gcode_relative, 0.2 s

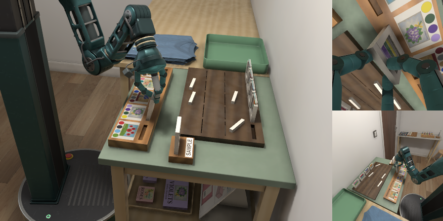R 369 -235 112, 11 3 -99, -34 94 -1, 28, tips 0 -30 153, 6 3 147, -27 15 153. Base. Camera 376 -1119 649, 4 83 -56, 100 -2 3

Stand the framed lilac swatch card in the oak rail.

G91 G1 X-5.2 Y1.9 Z-1.7 A-1.3 B-2.4 C0.0 S13.5
